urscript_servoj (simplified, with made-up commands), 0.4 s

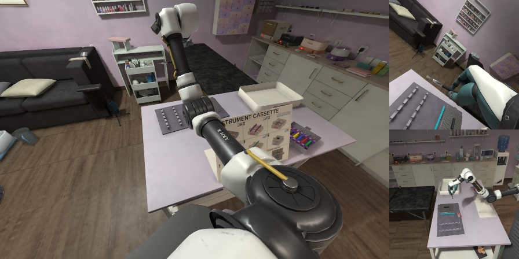R joints 73 19 71 7 -94 3, 656 -419 396, 21 -5 -98, 94 -25 21, 0, tips 15 36 124, 16 56 125, 7 45 65, -10 41 58, -22 41 52. Torso joints 362. Base. Head -40 45. Camera 69 -56 624, 52 -45 -73, -64 -77 2
servoj([1.2691, 0.3394, 1.2441, 0.1165, -1.6328, 0.0517])
rq_move(255)
set_thumb([0.015, 0.036, 0.124])
set_index([0.016, 0.056, 0.125])
set_middle([0.007, 0.045, 0.065])
set_ring([-0.010, 0.041, 0.058])
set_little([-0.022, 0.041, 0.052])
set_torso([0.362])
set_base([0.000, 0.000, 0.0000])
set_head([-0.6995, 0.7869])

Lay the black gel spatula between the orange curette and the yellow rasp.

servoj([1.4964, 0.5293, 1.0350, 0.3180, -1.7409, -0.1915])
set_thumb([0.016, 0.043, 0.122])
set_index([0.017, 0.049, 0.123])
set_middle([0.007, 0.045, 0.064])
set_little([-0.021, 0.040, 0.053])
set_base([0.000, 0.000, 0.0001])
